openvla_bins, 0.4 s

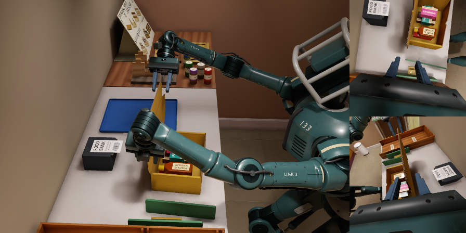R -52 -105 1462, -13 93 -35, -99 -8 14, 40. L -84 128 1198, -3 50 87, 99 16 -5, 41. Base. Camera 1005, -1 -84 -55

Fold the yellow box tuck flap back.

143 139 124 132 105 154 0 128 128 128 128 128 128 94 128 128 128
